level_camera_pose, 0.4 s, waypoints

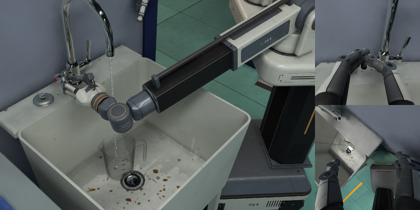R -39 679 1235, -29 92 -27, -3 28 96, 126, tips 0 -75 146, 12 74 147, -12 74 147. L -248 734 928, -70 -1 71, 71 1 70, 0, tips 0 -3 141, 12 -3 145, -12 -8 147. Camera 1140, 2 67 74, 100 -4 0
R490670559471592473497528596126t500500500i500500500m500500500 L438684482430499571571501570000t500500500i500500500m500500500

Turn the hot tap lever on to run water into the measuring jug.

L440686481430500571571501570000t500487491i500516492m500520489
